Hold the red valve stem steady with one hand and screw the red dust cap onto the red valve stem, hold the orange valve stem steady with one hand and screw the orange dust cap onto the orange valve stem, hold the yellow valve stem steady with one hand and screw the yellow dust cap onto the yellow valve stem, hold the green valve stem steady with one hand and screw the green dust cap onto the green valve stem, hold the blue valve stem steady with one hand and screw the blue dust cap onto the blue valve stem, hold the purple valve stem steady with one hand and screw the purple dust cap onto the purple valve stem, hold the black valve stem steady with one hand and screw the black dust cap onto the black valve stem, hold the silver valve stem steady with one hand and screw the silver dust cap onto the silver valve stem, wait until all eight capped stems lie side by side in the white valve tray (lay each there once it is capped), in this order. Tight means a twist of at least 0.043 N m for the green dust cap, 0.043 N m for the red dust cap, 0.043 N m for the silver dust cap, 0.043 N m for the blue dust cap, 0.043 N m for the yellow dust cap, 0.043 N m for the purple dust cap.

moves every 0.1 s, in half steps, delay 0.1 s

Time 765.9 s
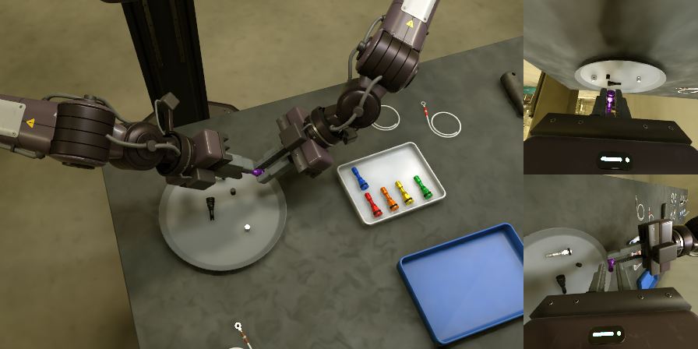C561 R496683352570568521569428506017e375634355 L501690354427564476532500405015e581620437

R498498502494494497500
R498498502465466490500
R498498502434436480500
R498498502421424476500
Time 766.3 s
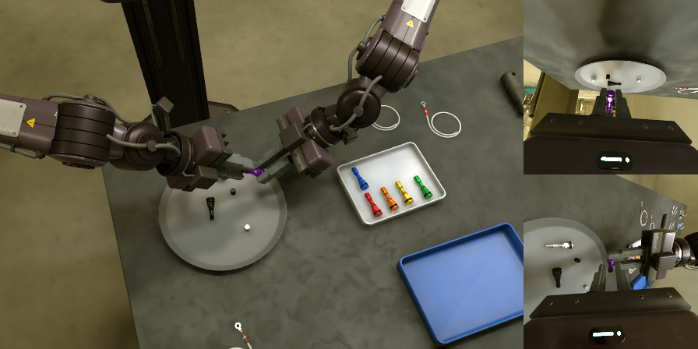C561 R496683353570568521557429541017e375632354 L501690354427564476532500405015e581620437

R498500502419422476500e500474490
R498498502417422475500
R500498502417422475500
R500498502419420477500
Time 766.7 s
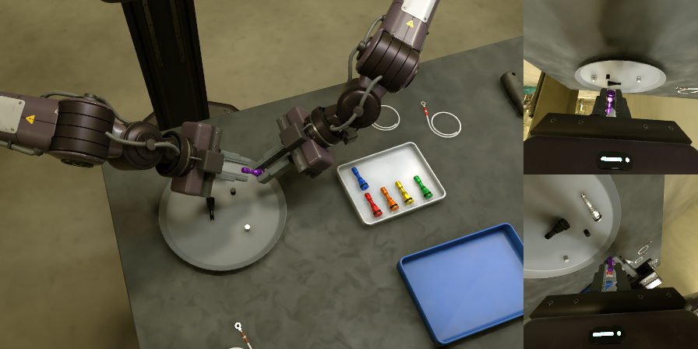C561 R496683353571568521502469595017e374627353 L501690354427564476532500405015e581620437

R498498502419420477500e506474489
R498500502419422476500
R498498502419422476500
R498498502419422477500e506474491
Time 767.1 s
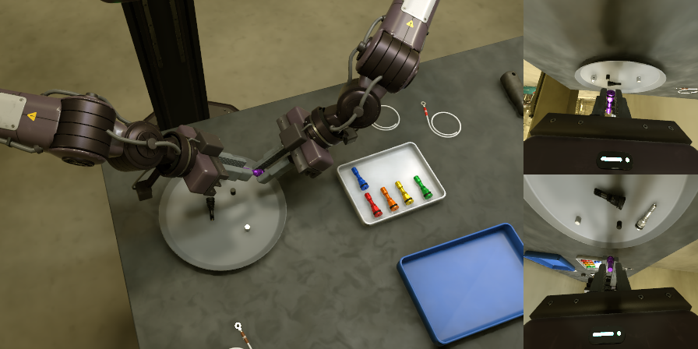C561 R496683353570568521445532577017e374621351 L501690354427564476532500405015e581620437

R498498502417422475500
R500498502417420475500
R500500500419422477500e508470491
R500498500419422476500
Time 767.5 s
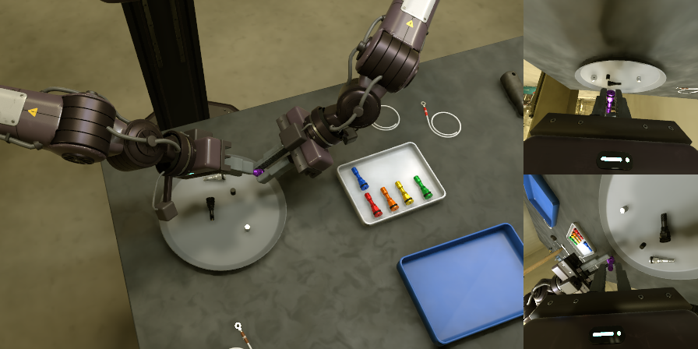C561 R496683352570568521430571501017e375615349 L501690354427564476532500405015e581620437

R498498502419420476500
R497498504419420477500
R500498502419422476500e514470492
R500500502419422476500
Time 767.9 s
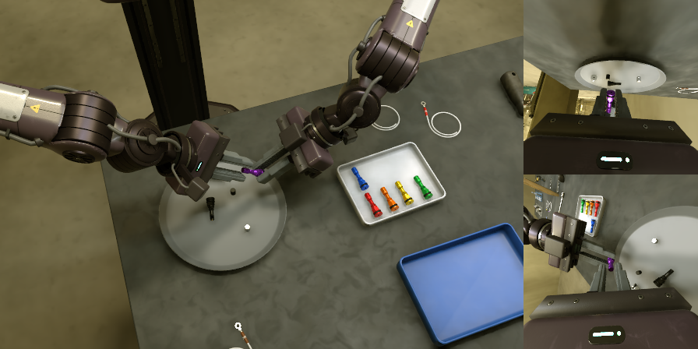C561 R496683353570568521467557425017e377609348 L501690354427564476532500405015e581620437

R498500502419422476500
R498498502419420476500
R498498502419420476500
R498498502419422476500
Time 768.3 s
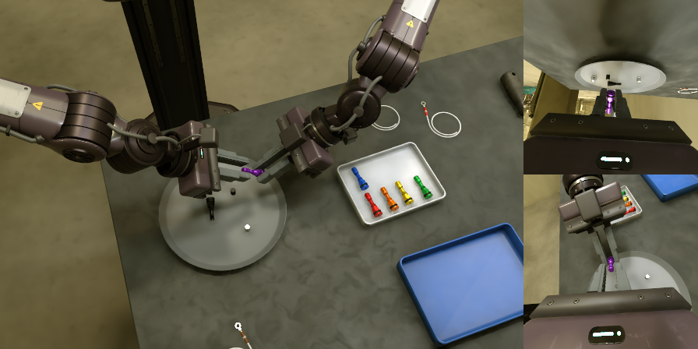C561 R496683352570568521529500404017e379603347 L501690354427564476532500405015e581620437

R498498502417422475500e515468497
R500498502417420475500
R500498502425426479483
R498498500453456488500
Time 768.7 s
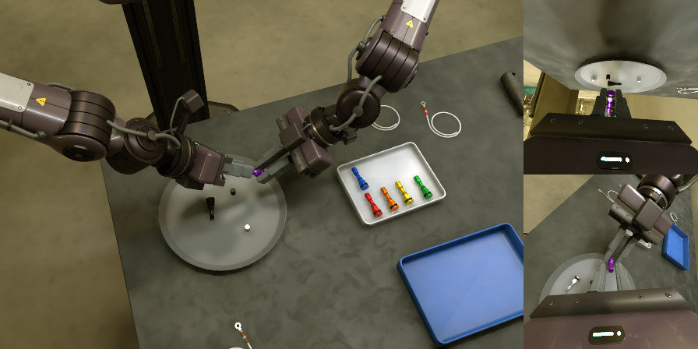C561 R496682352570568521569443454017e382596346 L501690354427564476532500405015e581621437

hold
hold
hold
hold
hold
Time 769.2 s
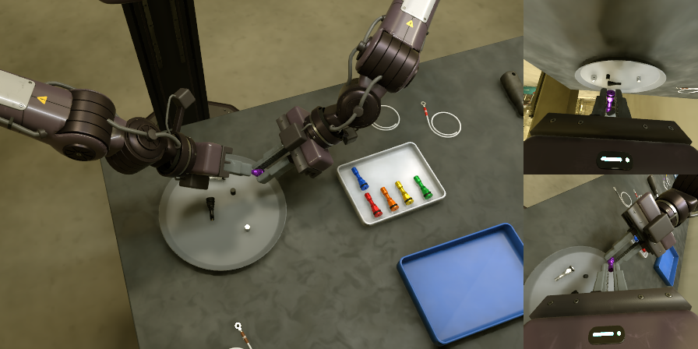C561 R496683352570568521570440462009e382595346 L501690354427564476532500405015e581621437

hold
R500498502535534510500
R500498502570568518500
R498498502579578522500
R498500502581578523500e490526500
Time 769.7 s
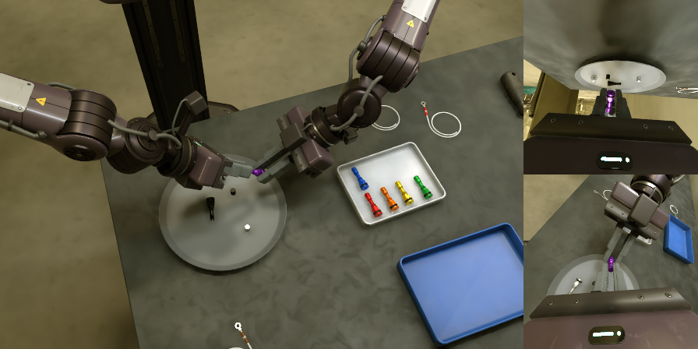C561 R496683352570568521550474418009e380601347 L501690354427564476532500405015e581621437

R498500502581578523500
R498500502581578524500
R497498504581580524500
R499498504581580524500
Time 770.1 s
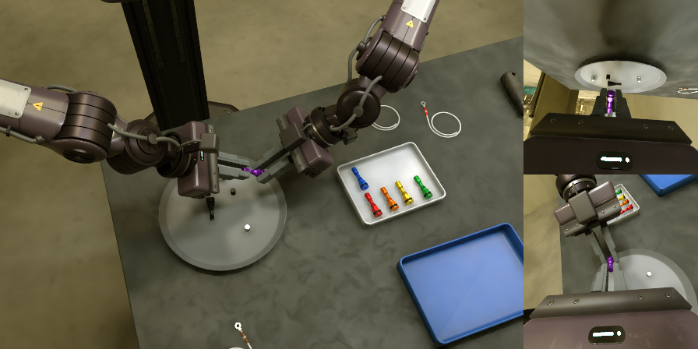C561 R496683352570568521492537407009e377607348 L501690354427564476531500405015e581620437

R499498504579578522500
R498498502579578522500e493524505
R498498502581578523500
R500498502581578523500
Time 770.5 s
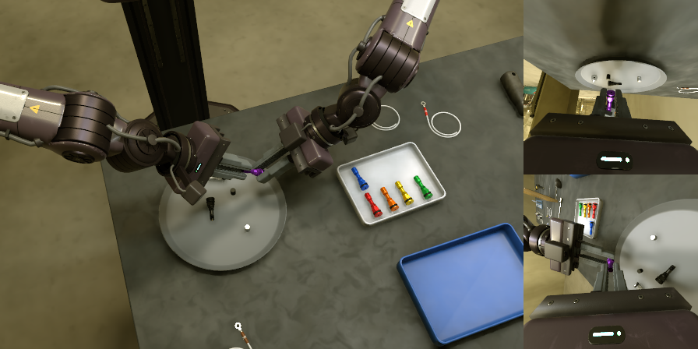C561 R496683352570568521440572466009e376613349 L501690354427564476531500405015e581620437

R499498504581580524500
R499498504583580525500e499522504
R499498504581578523500
R500498502581578523500
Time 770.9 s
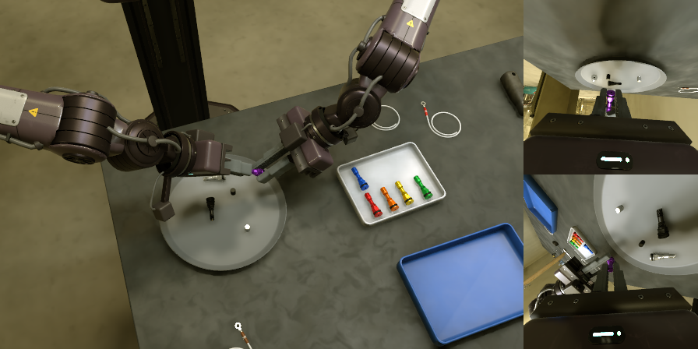C561 R496683352570568521433554551009e375619350 L501690354427564476531500405015e581620437

R500498502581578523500
R500498502581578523500
R499498504581578523500e503520505
R497498504581580523500
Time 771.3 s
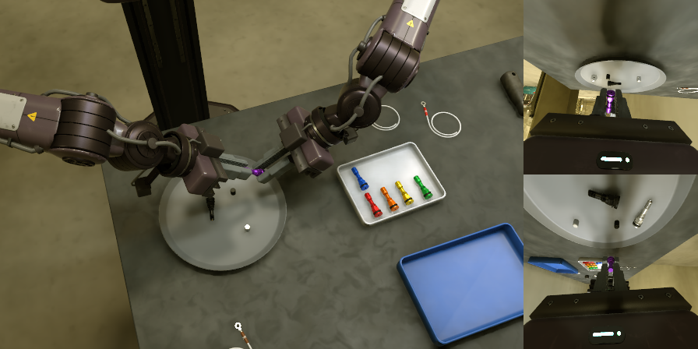C561 R496683352570568521476495597009e374624352 L501690354427564476531500405015e581620437

R498498502581580524500
R498500502583578525500
R500500502583578523500
R500500502581580523500e503520507
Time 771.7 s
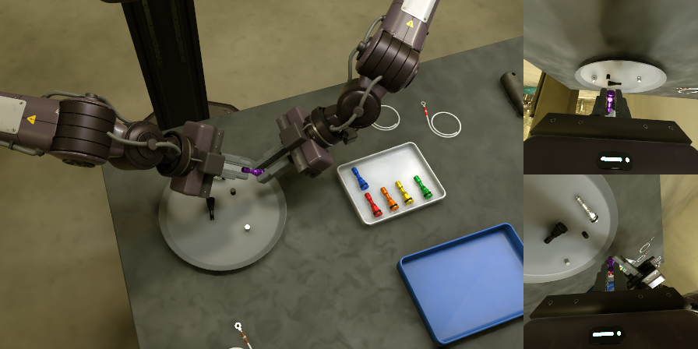C561 R496683352570568521537440571010e375630354 L501690354427564476531500405015e581620437

R500498502581580523500
R497498504577574522500
R498498502548546515500
hold
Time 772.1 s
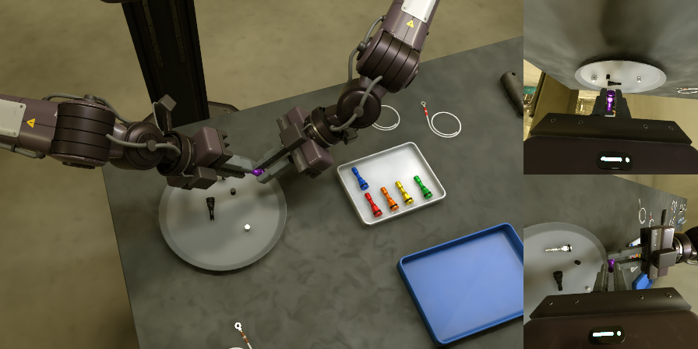C561 R496683353570568521569428507009e375634355 L501690354427564476532500405015e581620437

hold
hold
R498500502500500498514
R498500502500500500511
hold
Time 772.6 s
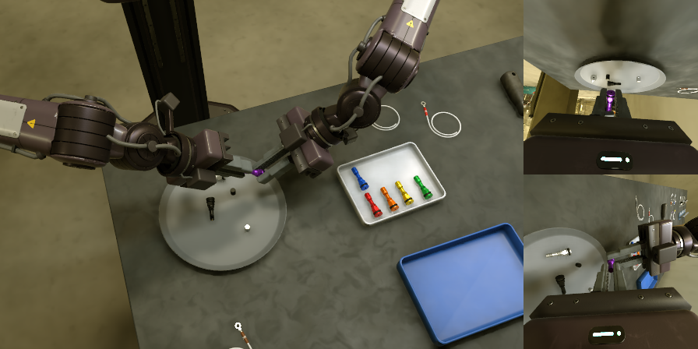C561 R496683353570568521569427506009e375634355 L501690354427564476532500405015e581620437

hold
R500498502
hold
R496496501
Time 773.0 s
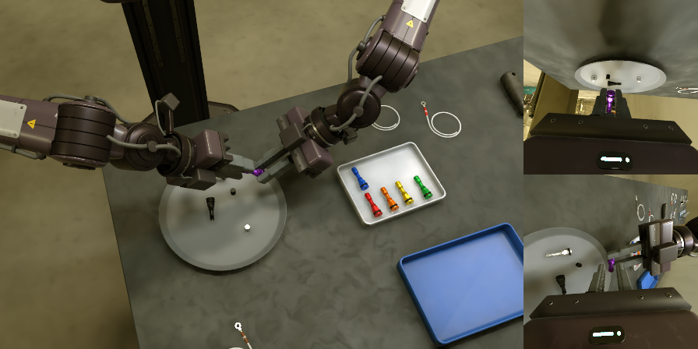C561 R496683353570568521569428506020e375634355 L501690354427564476532500405015e581620437

R490490500
R484484497
R478480496
R480484497496496499500 L504498503497504495500
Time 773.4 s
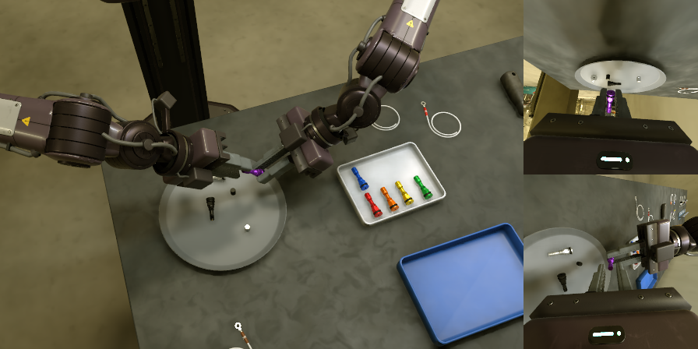C561 R494680352570569521569428506020e373632356 L501690354427564476532500405015e581620437

R488494498487490502500 L514500502492510488500
R494504501472476507500 L534500504484524475500
R497514504455458512500 L558500504477540459500
R497520504444440517500e551464466 L576502505471556448500
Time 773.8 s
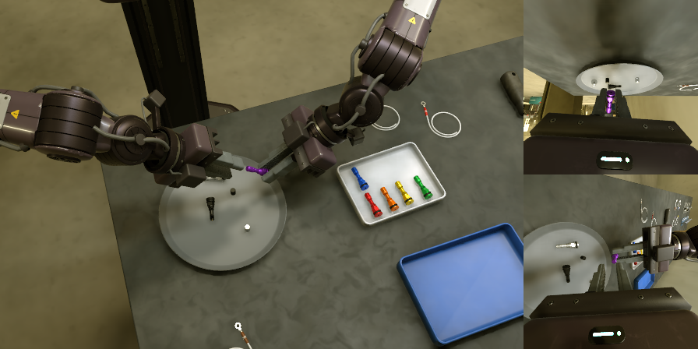C561 R492680351564574519569433527020e376629353 L507690354434572479517487402015e581616435

R495524503440426520500e565456463 L590504508470572440500
R494524501441418522500e577454465 L598504509475582437500
R493524503445412525500 L600506510483586438500
R493522503450408528500 L600508508489586445500
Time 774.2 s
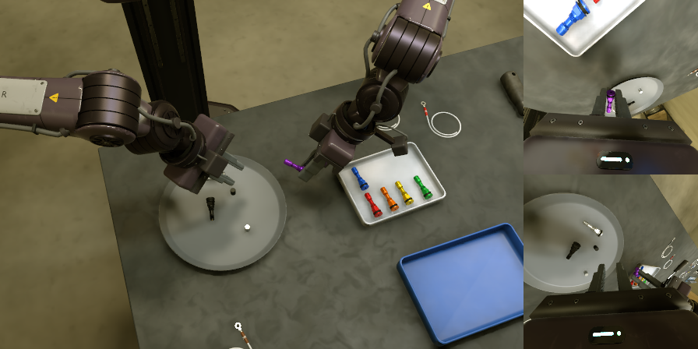C561 R491686351542590513542468585020e391619346 L528691356463593491454474415015e580607428

R493522503458406531500e599432481 L600510508497584451500e480456450
R493520503466408531500e601414490 L596512509503570460500e483454460
R493520503474412530500e601408504 L588512507505548472500e486470473
R493518503483428525500e587434511 L568510506503528484500
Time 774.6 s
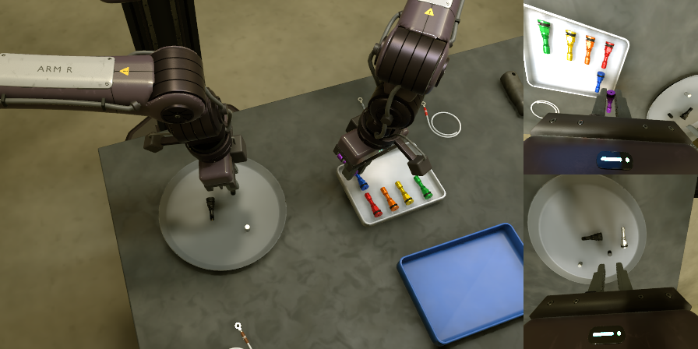C561 R490691352513599505476499597020e413602344 L549694357494600503410495456015e577599421

R496516501489450518500e563468513 L544506504
R497514504494470511500e539494509 L522502502500502498500
R497508504 L506500501
R498504502500498500500
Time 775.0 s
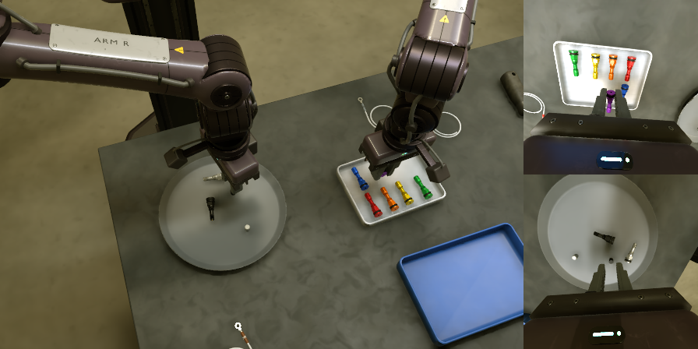C561 R490695352500600500445500583020e422598346 L559696358498600504407500464015e577598421

R498502502
hold
hold
hold
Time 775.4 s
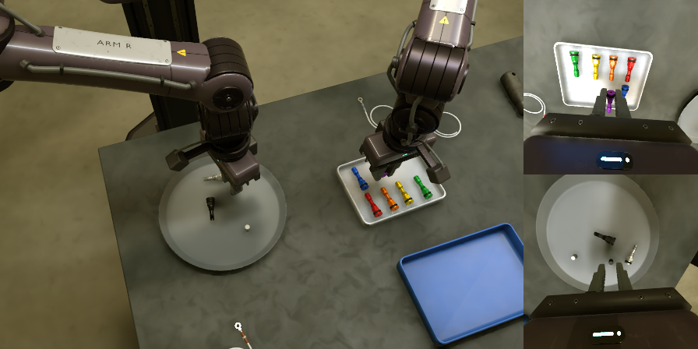C561 R490695352500600500445500583020e422598346 L559696358498600504407500464015e577598421

hold
hold
R498502502 L498500502
R498506502 L498506502
R498514502 L500514502
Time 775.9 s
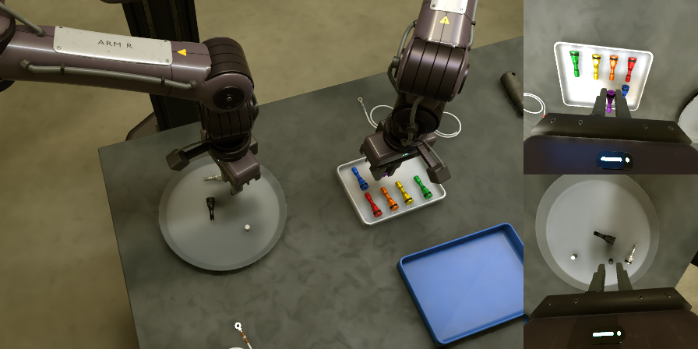C561 R490696352500600500445500583020e422599346 L559696358498600504407500464015e577599421

R498522502 L500520502
R498524502 L498524502
R498522502 L498522502
R498516502 L498516502
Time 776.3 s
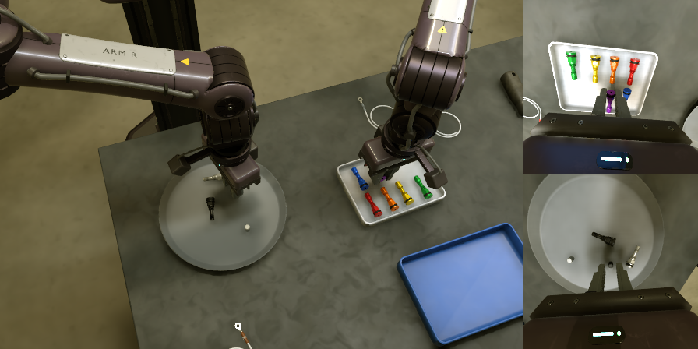C561 R490701352500600500445500583020e423602346 L559701358498600504407500464015e576601420

R498510502500500500480 L498508502500500500514
L498502502500500500506
hold
hold
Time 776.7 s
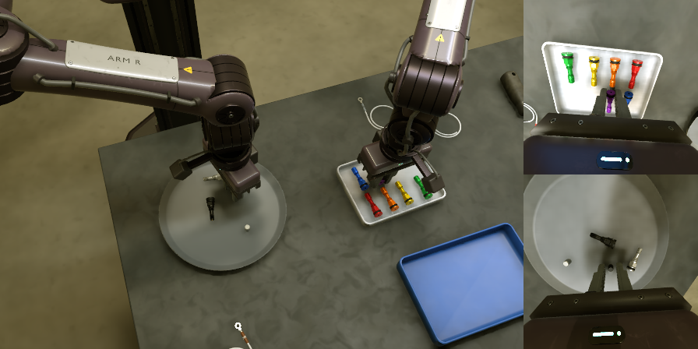C561 R490703352500600500445500583020e423603346 L559703358498600504407500464015e576602420

hold
hold
R498496502 L498496502
R498488502 L498486502
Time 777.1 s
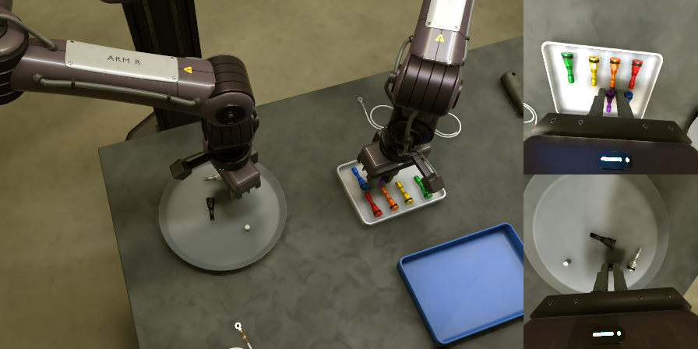C561 R490703352500600500445500583009e423603346 L559703358498600504407500464021e576602420

R496478501 L498472502
R496462501500498498500 L494456501
R494452499500492498500 L486448501500502500505
R486460498501474492500 L464460498498504500500
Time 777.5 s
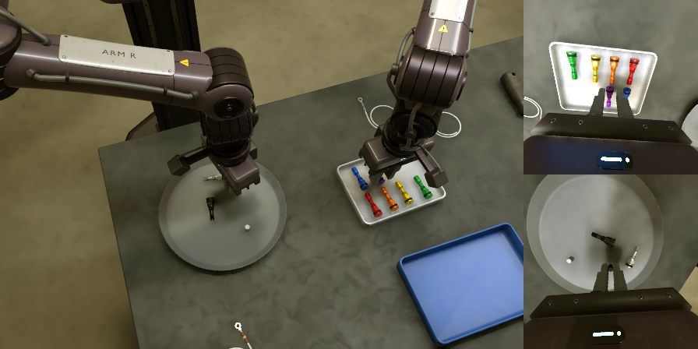C561 R490697352501600500444500583009e421599345 L558696358498600504407500464021e577599421

R477472492502454486500e446474493 L438478493498506500500e483476471
R466480486502430478500e420474492 L407490488498510498500e470476450
R456482484499412469500e399480496 L381496485498514498500e464490441
R452484483494404464500e388486502 L369502485498514500500e455502435
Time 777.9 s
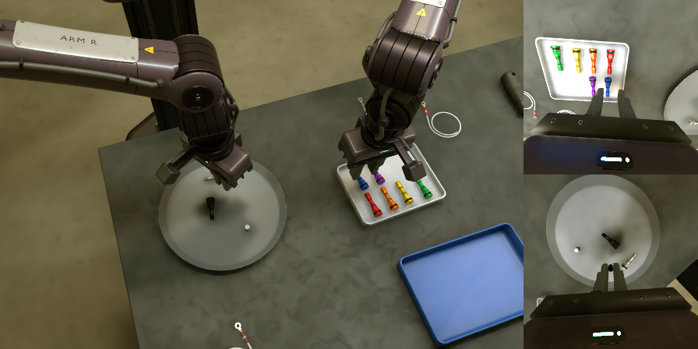C561 R484691350513599504415509551009e403593344 L542692355499600503405500470026e572595413

R452482483486402463500e388486513 L367502485498514500500
R454480484481402460500 L368504487498516500500
R454480486475402459500 L368508487498514500500
R454480484469406458500 L369508485498512500500
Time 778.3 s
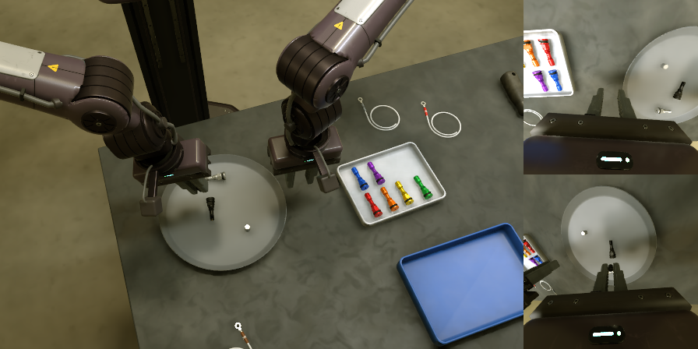C561 R474687345536593512410538478009e378591348 L513693351500600502402500481026e558596397

R454478484463408455500 L371508485498510502500
R452478483458410452500e422502541 L386508488498508502500e411498450
R454480484453416453500e434506541 L410508490e420486459
R460480485453426455500e440530538 L442504494e445494476
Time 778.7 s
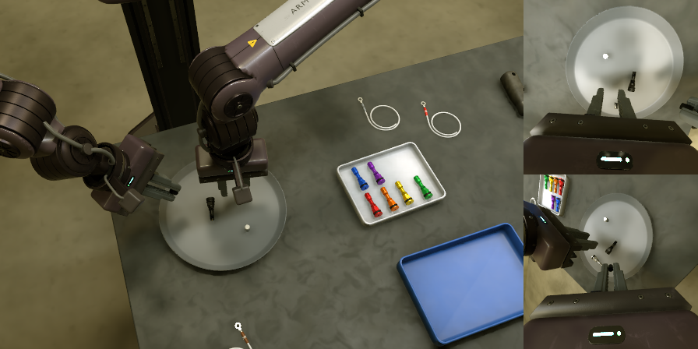C561 R463682341557580518464544418009e359592358 L486695348500600501401500488026e539596385

R466482488458440460500e449542536 L472500499
R477488492468458472500e470530523 L492500501
R487492496479474482500e488516512
R494496499489486492500e495512503
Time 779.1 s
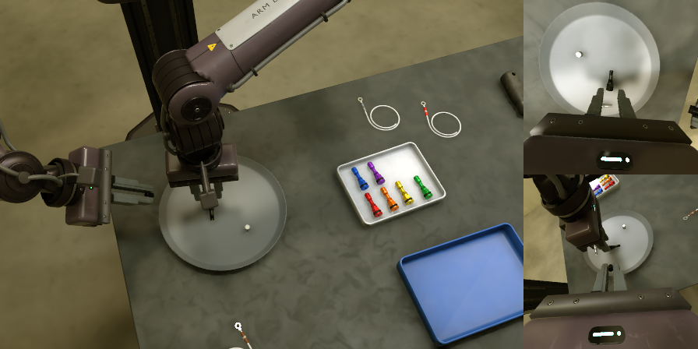C561 R456679338569569523510522403009e351599364 L479696347500600500401500488026e536596384

R500498502496496497500
hold
hold
hold
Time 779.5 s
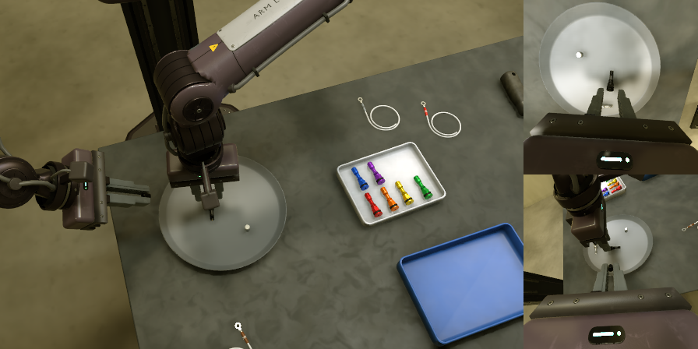C561 R456679338570568523514519403009e350600365 L479696347500600500401500488026e536597384

hold
hold
R503500505 L504498503
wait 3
L502504502
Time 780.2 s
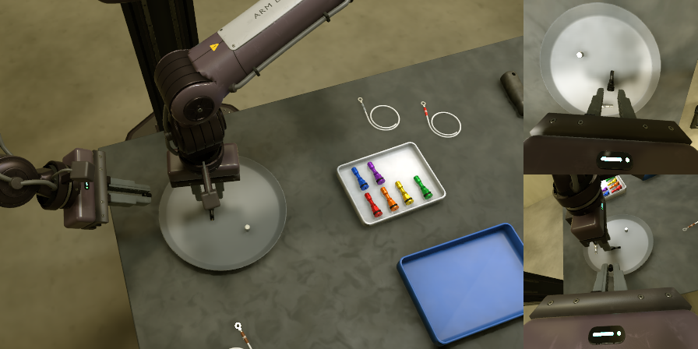C561 R456679338570568523514519403009e350600364 L480696347500600500401500488026e536597384

L504508503
R502498502 L504514503
L502520502
L500524502
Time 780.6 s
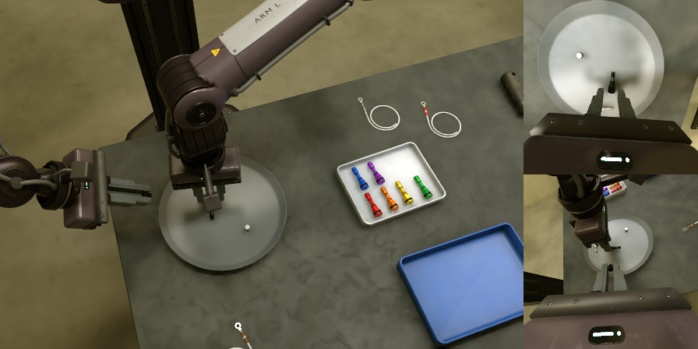C561 R456679338570568523514519403009e350600364 L480699347500600500401500488026e536599384

L500522502
L502516502
L502510502500500500474
hold
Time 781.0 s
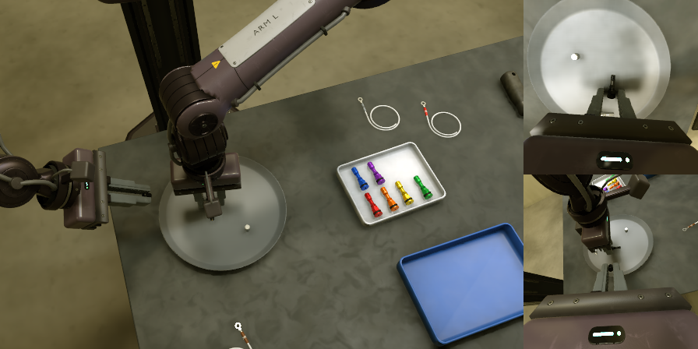C561 R456679338570568523514519403009e350600364 L480703347500600500401500488026e535601383

hold
hold
hold
hold
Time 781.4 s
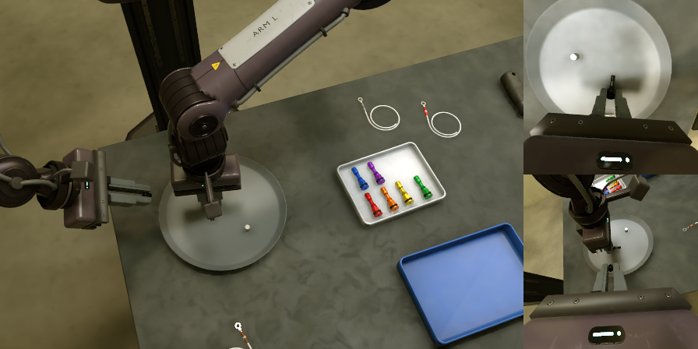C561 R456679338570568523514519403009e350600364 L480703347500600500401500488015e535601383

R502498502498498500500
R507498505492492499500 L501488504
R513498506483482495500 L501476504
R525496510466466488500 L502464502498502502500
R536496513448452483500 L506454503497508504500
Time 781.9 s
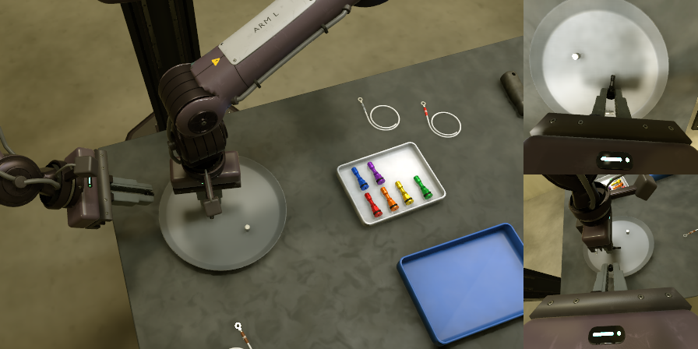C561 R458679339569568524525508403009e352599363 L480700347500600500401500488015e537598384

R546496516436440481500e533484473 L511462504496524513500
R552494517431432478500e542478469 L517478507490540525500
R556494518437438479500 L527490509478560535500
R556496518448450483500 L533494510468576541500
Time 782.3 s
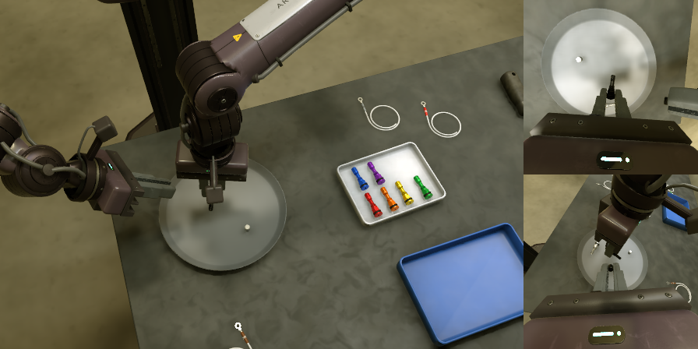C561 R468678342569568524562459433009e360596357 L482693347486599495402487513015e552595393

R554496518465466490500 L535492510458582543500
R551494519481482495500 L536492513448582544500e596520602
R550494517491494496500 L536490513440576540500e576520599
R550496517 L539488511439566536500
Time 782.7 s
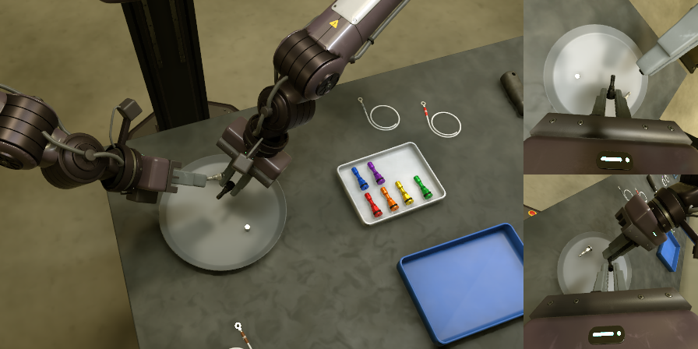C561 R481677346569568523571442460009e368595352 L491692349449584482436476573015e573599415

R546498516 L541490511446550527500
R540500513 L541494511458534517500
R529504509 L531496510478518510500
R519506507 L521498508491506505500e509512520
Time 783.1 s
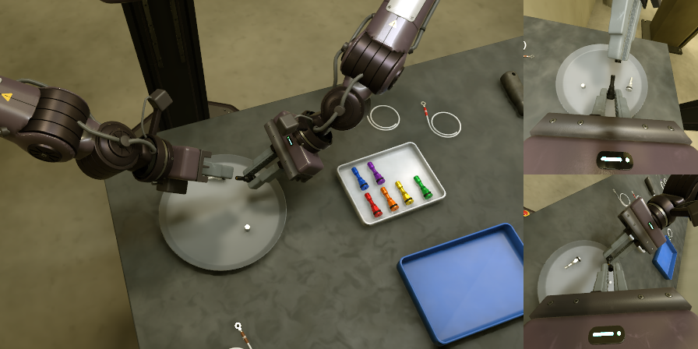C561 R491677349569568523571442460009e376596349 L500690352428565476467499594015e580603427

R509504506 L509498504498502500500e505514509
R503502505 L502498502
R500502502
L500500502
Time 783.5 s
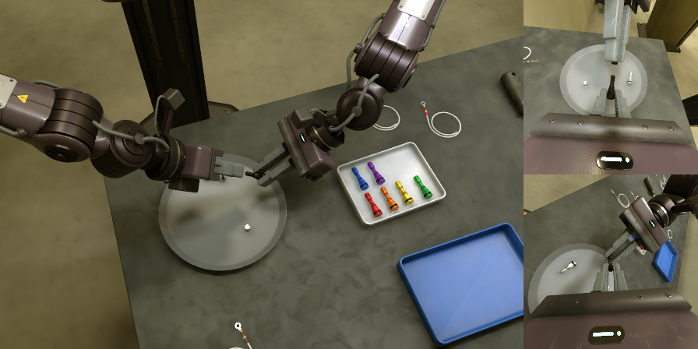C561 R493679350570568523570442460009e378596348 L502690352427564476469500595015e580604429

hold
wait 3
L498498502
R496498501 L496498501
hold
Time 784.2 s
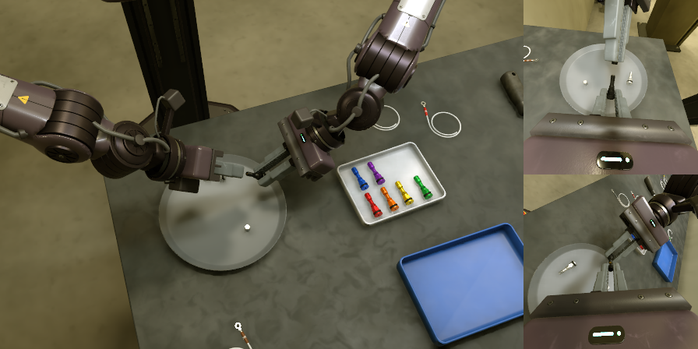C561 R493679349570568523570442460009e377596348 L502690352427564476469500595015e580604429

L496498501
hold
hold
R502502502498500500500
